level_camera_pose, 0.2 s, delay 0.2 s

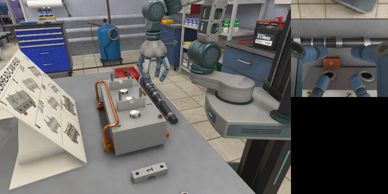R 26 292 745, 0 100 1, -46 1 -89, 59, tips 0 -39 158, 39 0 158, 0 39 157, -40 0 158. Base. Camera 413, -1 47 88, 100 3 0
R507573436500600501454501411059t500500500i500500500m500500500r500500500 B500500500

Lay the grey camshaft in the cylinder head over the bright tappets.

R510591437499600505454504411060i499500500
